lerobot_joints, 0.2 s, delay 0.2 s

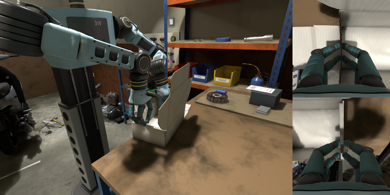R joints 90 24 -111 105 -96 69 -14, 404 -46 943, 0 1 -100, 10 -99 -1, 5, tips 18 -8 131, 19 13 131, -19 10 131, -19 -11 131. L joints 30 51 -63 122 -148 83 -19, 404 179 889, 30 3 -95, 12 -99 0, 0, tips 17 6 131, 19 -7 129, -19 -7 129, -19 7 129. Torso joints 796. Base. Camera 742 -449 1257, -56 73 -39, 80 59 -6
{"right_j1.pos": 89.9, "right_j2.pos": 24.3, "right_j3.pos": -111.3, "right_j4.pos": 104.6, "right_j5.pos": -95.8, "right_j6.pos": 69.1, "right_j7.pos": -14.5, "right_grip.pos": 5, "right_thumb_x.pos": 18.1, "right_thumb_y.pos": -8.4, "right_thumb_z.pos": 131.1, "right_index_x.pos": 18.6, "right_index_y.pos": 13.2, "right_index_z.pos": 130.8, "right_middle_x.pos": -18.6, "right_middle_y.pos": 10.1, "right_middle_z.pos": 131.0, "right_ring_x.pos": -18.6, "right_ring_y.pos": -10.5, "right_ring_z.pos": 131.0, "left_j1.pos": 29.8, "left_j2.pos": 50.5, "left_j3.pos": -62.6, "left_j4.pos": 122.3, "left_j5.pos": -148.1, "left_j6.pos": 83.1, "left_j7.pos": -19.1, "left_grip.pos": 0, "left_thumb_x.pos": 17.5, "left_thumb_y.pos": 6.5, "left_thumb_z.pos": 131.0, "left_index_x.pos": 18.6, "left_index_y.pos": -7.3, "left_index_z.pos": 129.3, "left_middle_x.pos": -18.6, "left_middle_y.pos": -6.9, "left_middle_z.pos": 129.3, "left_ring_x.pos": -18.6, "left_ring_y.pos": 6.6, "left_ring_z.pos": 129.0, "t1.pos": 795.8, "forward.pos": 0.0, "left.pos": 0.0, "turn_left.pos": 0.0}

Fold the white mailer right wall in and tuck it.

{"right_j1.pos": 87.7, "right_j2.pos": 23.3, "right_j3.pos": -112.5, "right_j4.pos": 102.4, "right_j5.pos": -97.6, "right_j6.pos": 67.3, "right_j7.pos": -14.8, "right_grip.pos": 0, "right_thumb_x.pos": 18.1, "right_thumb_y.pos": -0.9, "right_thumb_z.pos": 128.2, "right_index_x.pos": 18.6, "right_index_y.pos": 3.3, "right_index_z.pos": 127.8, "right_middle_x.pos": -18.6, "right_middle_y.pos": -0.7, "right_middle_z.pos": 126.8, "right_ring_x.pos": -18.6, "right_ring_y.pos": 0.2, "right_ring_z.pos": 127.1, "left_j1.pos": 29.9, "left_j2.pos": 50.3, "left_j3.pos": -62.7, "left_j4.pos": 121.8, "left_j5.pos": -148.0, "left_j6.pos": 82.9, "left_j7.pos": -19.3, "left_grip.pos": 0, "left_thumb_x.pos": 17.4, "left_thumb_y.pos": -3.4, "left_thumb_z.pos": 126.7, "left_index_x.pos": 18.6, "left_index_y.pos": 7.2, "left_index_z.pos": 121.8, "left_middle_x.pos": -18.6, "left_middle_y.pos": 10.8, "left_middle_z.pos": 119.3, "left_ring_x.pos": -18.6, "left_ring_y.pos": -10.9, "left_ring_z.pos": 119.2, "t1.pos": 795.5, "forward.pos": 0.0, "left.pos": 0.1, "turn_left.pos": 0.0}
